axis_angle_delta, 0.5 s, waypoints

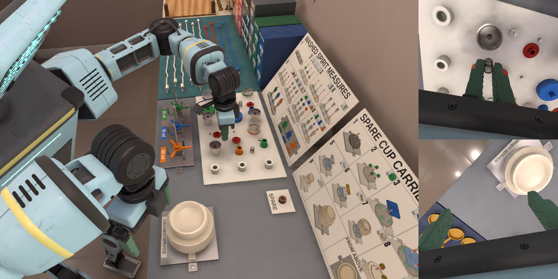R 497 -22 237, 0 0 -100, 0 100 0, 110. L 481 409 86, 0 0 -100, -50 87 0, 14. Base. Camera 737 -219 755, -31 63 -71, 91 41 -4

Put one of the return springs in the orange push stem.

right position: 0.0 0.0 0.0
left position: -13.8 -6.6 10.1; rotation: -0.30 0.95 -0.05 0.6; gripper: 0.9
base: 0.0 0.0 0.0
